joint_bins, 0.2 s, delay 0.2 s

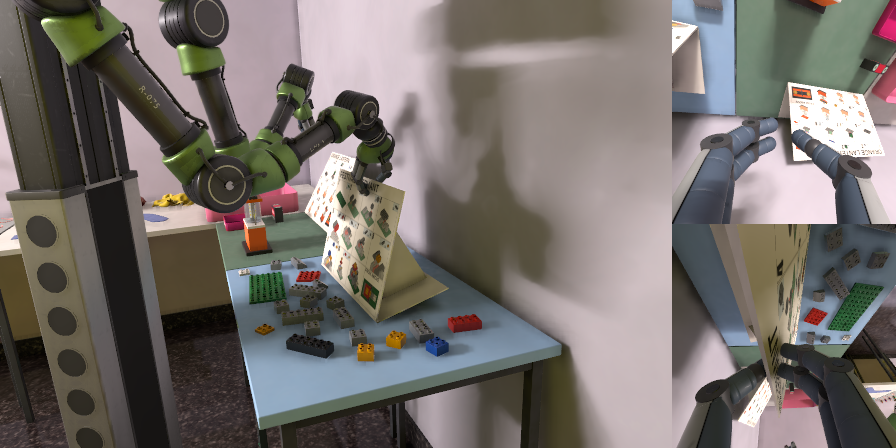R joints -45 26 89 14 -68 -156, 456 281 274, -26 42 -87, -85 -53 0, 0, tips 0 -15 144, 12 4 145, -12 -2 144. L joints 60 7 133 -38 -94 -129, 244 647 364, 15 36 -92, -56 80 23, 15, tips 0 17 145, 12 -15 146, -12 -15 146. Torso joints 740. Base. Camera 569 -863 492, -16 95 -26, 99 15 -6

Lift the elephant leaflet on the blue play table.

127 125 139 127 121 130 0 128 128 128 128 128 128 128 128 128 128 128 128 128 128 128 31 128 128 128 128 128 128 128 128 128 128 128 128 128
